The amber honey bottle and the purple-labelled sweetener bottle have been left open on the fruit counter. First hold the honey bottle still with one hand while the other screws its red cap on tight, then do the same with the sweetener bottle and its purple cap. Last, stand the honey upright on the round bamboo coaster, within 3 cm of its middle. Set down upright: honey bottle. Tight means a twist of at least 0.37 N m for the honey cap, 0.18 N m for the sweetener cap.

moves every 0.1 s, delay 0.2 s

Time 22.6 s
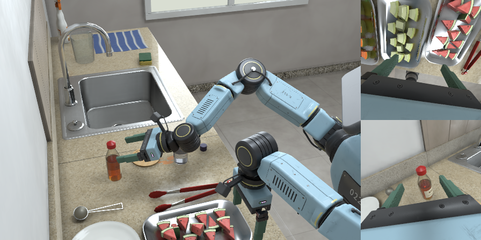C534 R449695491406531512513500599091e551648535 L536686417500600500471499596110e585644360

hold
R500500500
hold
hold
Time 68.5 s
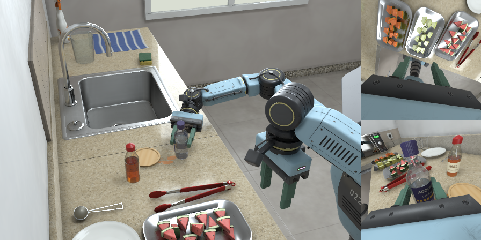C534 R494704513478527406403499522049e580675573 L545647398500600499457501590056e603622363

R500504500
hold
hold
R500503500
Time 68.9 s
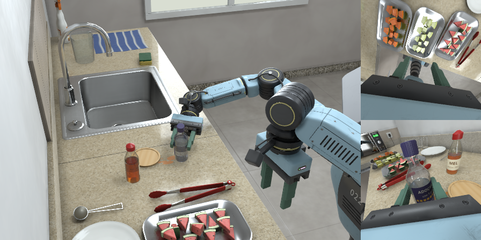C534 R494706513478526406403499522049e579675573 L545647398500600499457501590056e603622363

hold
R500500500500500500500
hold
hold
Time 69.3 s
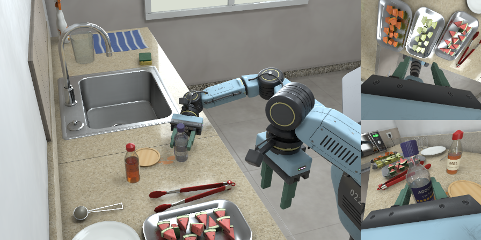C534 R494706513478526406403499522049e579675573 L545647398500600499457501590056e603622363

hold
R500500500500500500521
hold
hold
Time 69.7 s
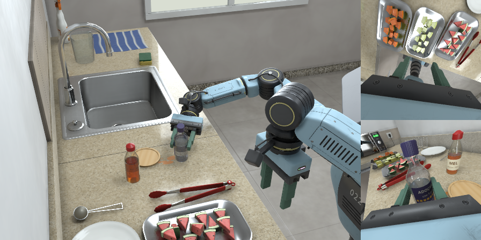C534 R494706513478526406403499522049e579675573 L545647398500600499457501590056e603622363

hold
R500500501500500500507
R501499504500500499500
R502494509500500499504
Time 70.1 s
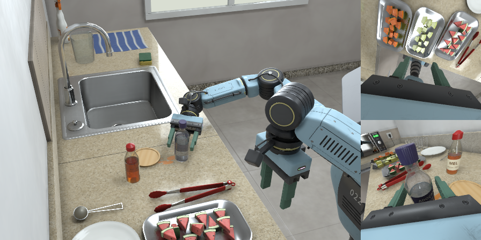C534 R494706513478526406403499522076e579675573 L545647398500600499457501590056e603622363

R503486514500501499500
R504478517
R503469517501503499500
R500464512502506499500
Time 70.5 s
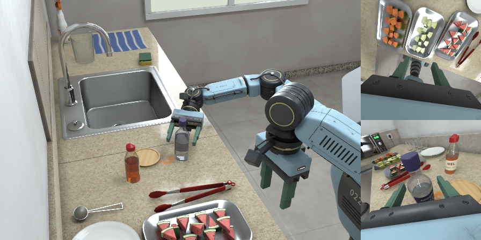C534 R495702518478526406403500523081e581677574 L545647398500600499457501590056e603622363

R495464503503510499500
R490469494505514498503
R486476486506519497500
R483485482506523496500
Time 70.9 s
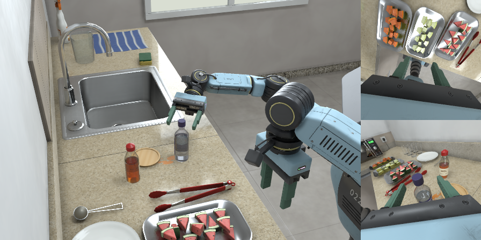C534 R495689522470529409405500531081e586683576 L545647398500600499457501590056e603622363

R481493480506526495500
R480498480506527494503
R481500480506527494500
R482500480505527494500
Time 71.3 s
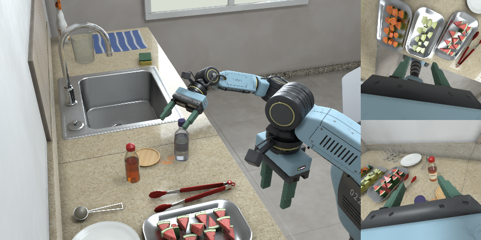C534 R487681513442541429423500563087e586684576 L545647398500600499457501590056e603622363

R483500480504528494500
R483501481504528494503
R484502481503527493500
R484504481502527493500
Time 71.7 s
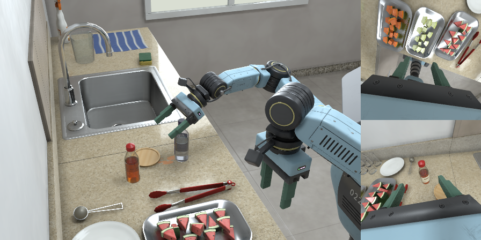C534 R480682504424551459452500588090e582668573 L545647398500600499457501590056e603622363

R486511482501525493500
R488517483500522494500e471474460
R491521487499518496500e475487467
R494521491499513497500
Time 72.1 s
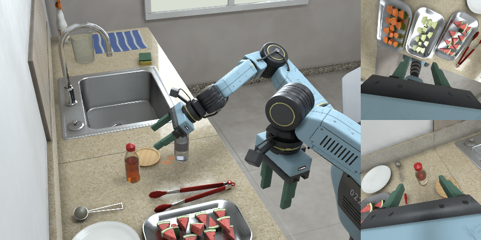C534 R474686495421561490487499599090e571644557 L545647398500600499457501590056e603622363

R497517494500508498500
R498511496500504499500
hold
hold
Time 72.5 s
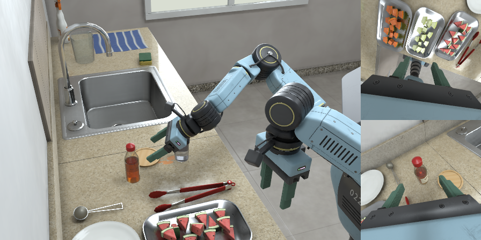C534 R472695491423564503504500600090e563640545 L545647398500600499457501590056e603622363

hold
hold
R495504501500500499493
R488508501500500499486
R478514501
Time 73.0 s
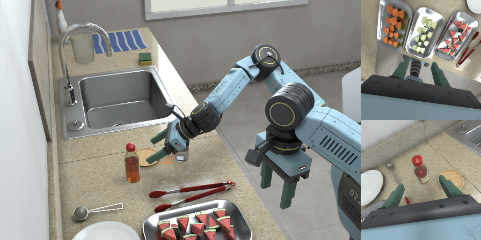C534 R472695491423564504505500600090e562640544 L545647398500600499457501590056e603622363

R471519502500501500491
R469521503
R472519502500500500495
R478515502
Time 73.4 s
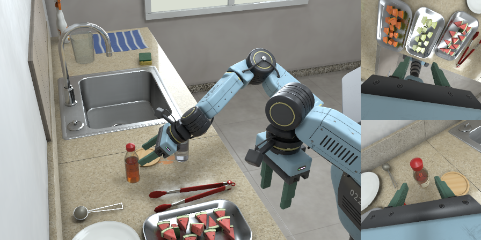C534 R463701492424565504505500600067e557642540 L545647398500600499457501590056e603622363

R484511501
R490508501
R494505500
hold
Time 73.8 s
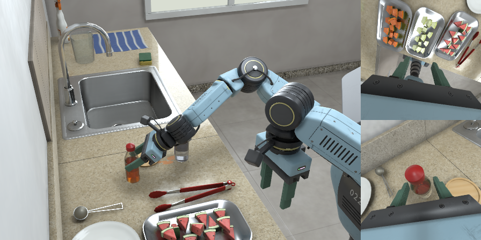C534 R454707492424565504505500600062e551647534 L545647398500600499457501590056e603622363

hold
R500499500500500501460
R500500501500500500460
R500500501500500500460
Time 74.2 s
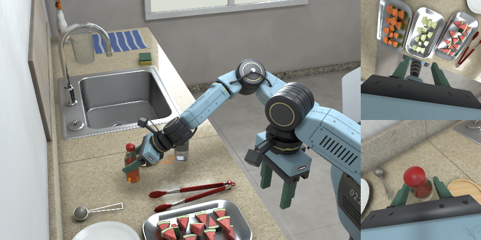C534 R452709492424565504505500600062e550648533 L545647398500600499457501590056e603622363

R500500500500500500490
R500499500501500500490
R500495500501500500490
R500490500500500500490
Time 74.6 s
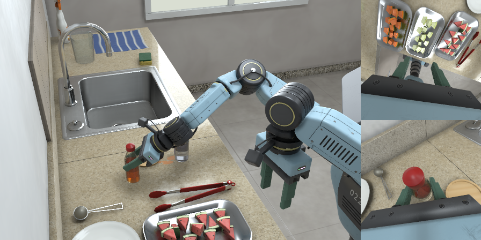C534 R452709492424565504505500600045e550648533 L545647398500600499457501590056e603622363

R501482500
R501477500
R500477500
R500482499
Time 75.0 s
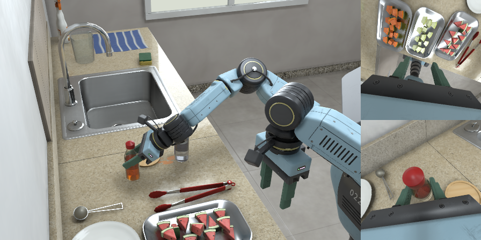C534 R452705492424565504505500600044e551646533 L545647398500600499457501590056e603622363

R500490499
hold
hold
hold
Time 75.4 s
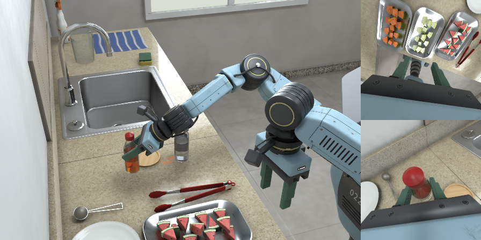C534 R452698492424565504505500600044e553643533 L545647398500600499457501590056e603622363

R501499502500498500500
R502498504500496500500
R504496509500492500500
R505495512500488500500
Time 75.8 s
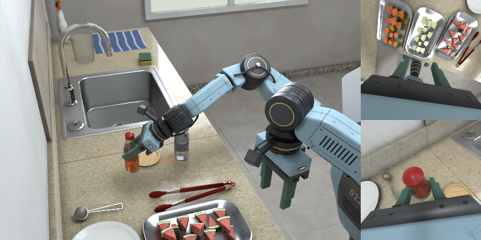C534 R452698492424565503504500600044e553643534 L545647398500600499457501590056e603622363

R507493516500484500500
R508493519500481499500
R509492521500479499500
R509492522500478500500
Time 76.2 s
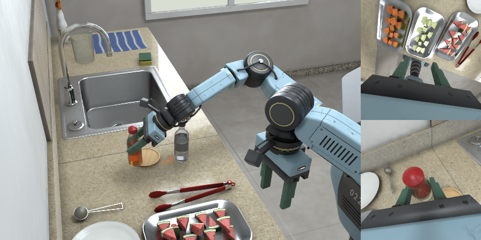C534 R454696497424565491488500599044e557646543 L545647398500600499457501590056e603622363

R510491521500478500500
R511492521501477500500
R511493521501477500500
R511494522500477500500
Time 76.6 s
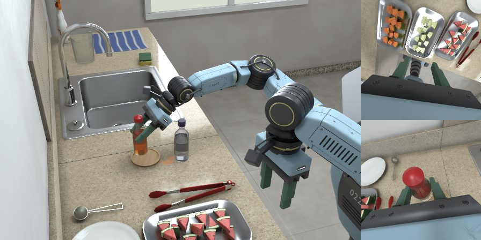C534 R458691508432565465454501589044e564655557 L545647398500600499457501590056e603622363

R511500522500478501500
R511507520500479501500
R509513516500482501500e496507499
R507514513500485501500e496504497
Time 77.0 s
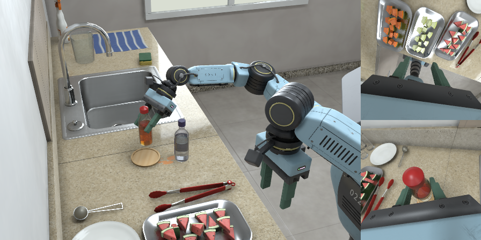C534 R462690517447564445429500570044e565663561 L545647398500600499457501590056e603622363

R505512509500490500500e496501496
R503510506500494500500e497501497
R501505502 L500500500
hold
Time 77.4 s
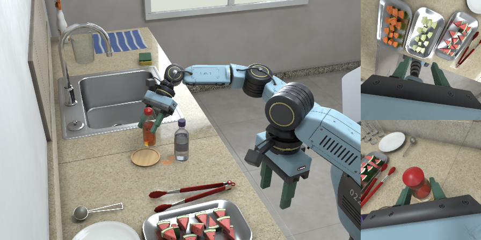C534 R465696523458564436417500555044e563665560 L545647398500600499457501590056e603622363

hold
hold
R499502498
R498506495
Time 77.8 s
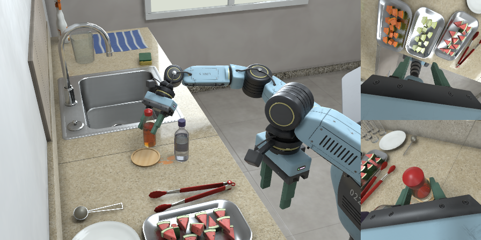C534 R465697523458564435416500554044e563665560 L545647398500600499457501590056e603622363

R497513490501500500500e497498497
R496517489e496495495
R497516491e497496496
R499514495
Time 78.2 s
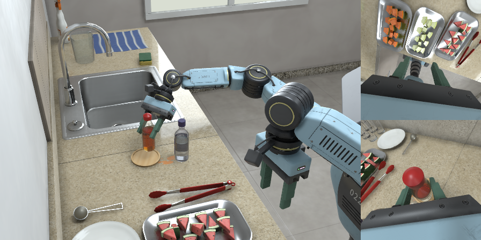C534 R464700521458564436416500554044e562665559 L545647398500600499457501590056e603622363

R500511499
R500508500
R500505500e498497498
hold
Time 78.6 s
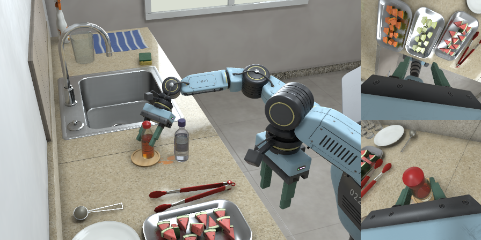C534 R463706518458564436416500554044e561665558 L545647398500600499457501590056e603622363

hold
hold
hold
R500500500500500500500
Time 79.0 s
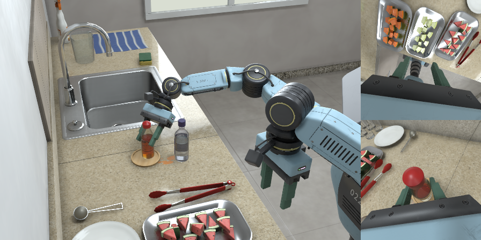C534 R463706518458564436416500555044e561664558 L545647398500600499457501590056e603622363

hold
hold
hold
hold
hold
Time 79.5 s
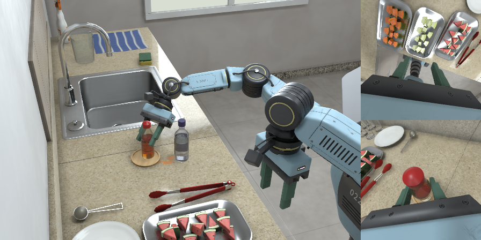C534 R463706518458564436416500555044e561664558 L545647398500600499457501590056e603622363

hold
hold
R500500500500500500525
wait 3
R501500501500500500507
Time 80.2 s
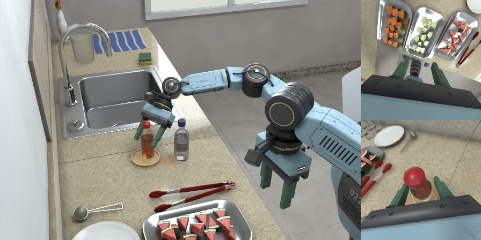C534 R463706518458564436416500555069e561664558 L545647398500600499457501590056e603622363

R503499503
R505497507501500499504
R510488515
R514477521
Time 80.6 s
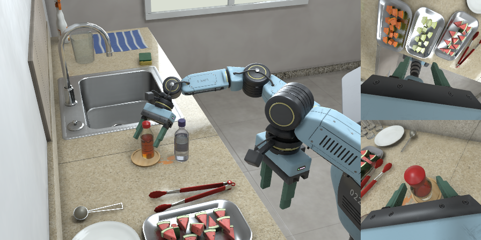C534 R464706519458564436416500555081e562664559 L545647398500600499457501590056e603622363

R517469523
R517466524
R518470526
R519478528
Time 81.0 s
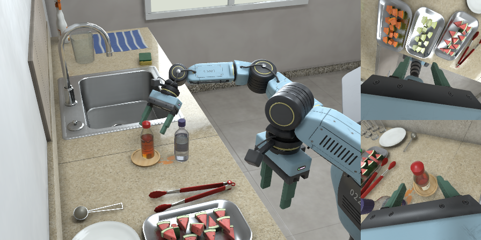C534 R470695528458565436416500555080e567662563 L545647398500600499457501590056e603622363

R520488529499500500500
R519495528
R515500520
R509501512
